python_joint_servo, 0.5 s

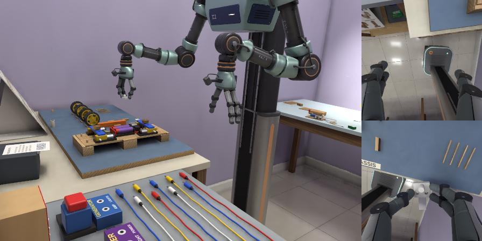R joints 7 20 96 20 -102 64, 450 -349 109, 0 0 -100, 46 -89 0, 28, tips 0 -22 145, 12 23 146, -12 23 147. L joints -28 8 137 8 -109 96, 257 253 147, 0 0 -100, 0 -100 0, 126, tips 0 75 145, 12 -74 147, -12 -74 147. Torso joints 934. Base. Camera 780 1054 379, -40 -88 -27, -91 40 4
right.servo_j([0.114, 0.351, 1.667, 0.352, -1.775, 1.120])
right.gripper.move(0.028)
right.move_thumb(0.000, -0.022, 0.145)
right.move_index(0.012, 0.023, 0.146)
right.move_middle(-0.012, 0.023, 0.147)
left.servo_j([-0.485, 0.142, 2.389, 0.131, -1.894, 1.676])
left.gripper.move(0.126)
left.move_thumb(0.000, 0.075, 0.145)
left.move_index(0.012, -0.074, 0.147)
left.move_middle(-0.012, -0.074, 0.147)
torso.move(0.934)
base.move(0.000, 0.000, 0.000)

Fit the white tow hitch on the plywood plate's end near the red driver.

right.servo_j([0.111, 0.349, 1.675, 0.348, -1.780, 1.120])
right.gripper.move(0.014)
right.move_thumb(0.000, -0.018, 0.144)
right.move_index(0.012, 0.019, 0.145)
right.move_middle(-0.012, 0.018, 0.145)
left.servo_j([-0.491, 0.162, 2.390, 0.150, -1.887, 1.692])
base.move(-0.003, 0.011, 0.072)
